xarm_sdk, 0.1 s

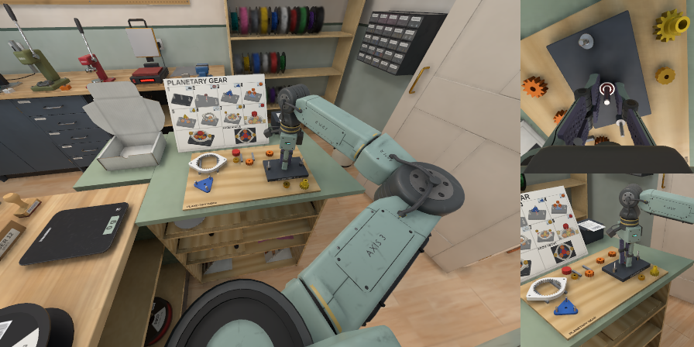R 700 -241 46, 0 0 -100, -90 43 -1, 20. Camera 235 -20 490, 69 -18 -70, -25 -97 0
arm.set_servo_cartesian([700.3, -240.8, 45.9, -179.7, 0.0, -115.7])
arm.set_gripper_position(144)

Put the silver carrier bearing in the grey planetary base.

arm.set_servo_cartesian([700.4, -240.9, 42.4, -179.7, 0.0, -115.7])
arm.set_gripper_position(105)
